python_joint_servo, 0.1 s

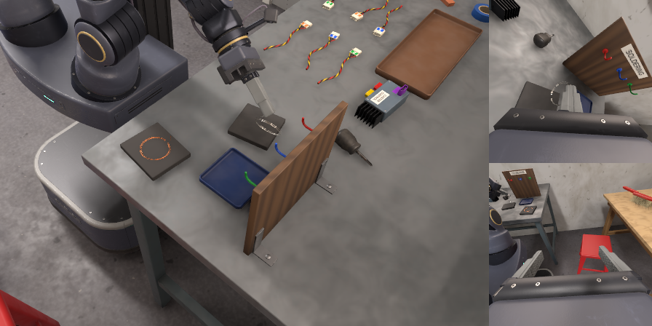R joints -12 17 -16 102 50 70 67, 439 -68 955, 4 88 -48, 100 -4 1, 110. L joints 99 -19 -21 138 101 37 99, 2 568 887, 18 82 -55, 77 23 60, 0. Torso joints 350. Camera 491 860 1464, -50 -34 -80, -63 77 7
right.servo_j([-0.216, 0.299, -0.276, 1.788, 0.873, 1.219, 1.167])
right.gripper.move(0.110)
left.servo_j([1.732, -0.335, -0.365, 2.406, 1.756, 0.642, 1.733])
left.gripper.move(0.000)
torso.move(0.350)

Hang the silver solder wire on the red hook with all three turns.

left.servo_j([1.716, -0.370, -0.358, 2.417, 1.818, 0.616, 1.843])
